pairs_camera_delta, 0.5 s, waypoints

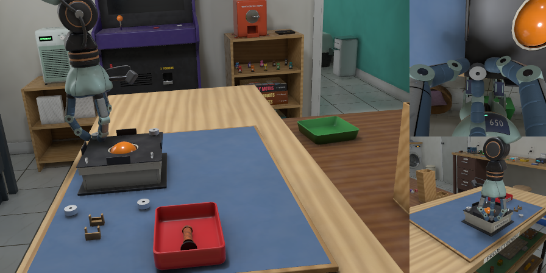R -235 -7 934, 6 94 35, -34 35 -88, 23, tips 0 -20 146, 17 9 147, -17 10 146. Base. Camera 388, -6 -94 -35

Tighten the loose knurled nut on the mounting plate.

position x=+0 y=+0 z=+0 rotation rx=-3.6 ry=-57.6 rz=-21.5 grip=+3 thumb thumb_x=+0 thumb_y=-1 thumb_z=+0 index index_x=+3 index_y=+1 index_z=+0 middle middle_x=+0 middle_y=+0 middle_z=+0 | base forward=+0 left=+0 turn_left=+0.0
